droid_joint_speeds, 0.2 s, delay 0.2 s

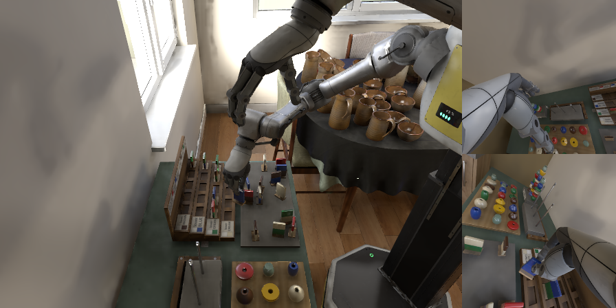R joints 14 46 -21 110 49 -61 1, 601 -319 137, 3 4 -100, 84 53 5, 0, tips 17 42 134, 17 61 135, 7 49 68, -11 47 60. L joints 114 31 -72 71 -100 87 -115, 648 -89 598, 0 0 -100, -100 0 0, 104, tips 9 10 133, 25 -112 135, 6 -113 135, -11 -113 131. Torso joints 865. Base. Camera 898 335 888, -30 -71 -64, -91 41 -3

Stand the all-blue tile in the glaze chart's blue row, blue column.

[0.25, -0.25, 0.17, -0.38, -0.72, -0.33, 0.87, 1.00, 0.000, 0.000, 0.000, 0.000, 0.000, 0.000, 0.000, 0.000, 0.000, 0.000, 0.000, 0.000, 0.00, 0.00, 0.00, 0.00, 0.00, 0.00, 0.00, 0.00, 0.000, 0.000, 0.000, 0.000, 0.000, 0.000, 0.000, 0.000, 0.000, 0.000, 0.000, 0.000, 0.000, 0.000, 0.000, 0.00]
